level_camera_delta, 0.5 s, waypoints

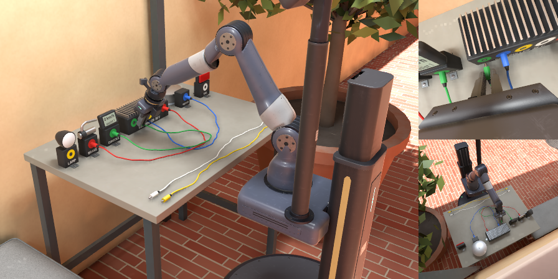R -253 828 1718, -40 87 29, 59 0 81, 13. Base. Camera 886, 0 46 89, 100 -1 0

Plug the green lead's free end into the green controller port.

R486504509500500500487 B500500500
